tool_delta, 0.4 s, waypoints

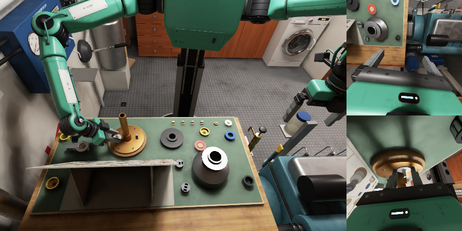R -215 729 484, 58 76 28, -43 0 90, 37. L 405 391 339, 0 100 0, 100 0 -7, 110. Base. Camera 1685, 4 76 65, 100 -6 0

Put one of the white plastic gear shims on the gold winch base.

R499499498500500500515 L501499502500500500460 B500500500
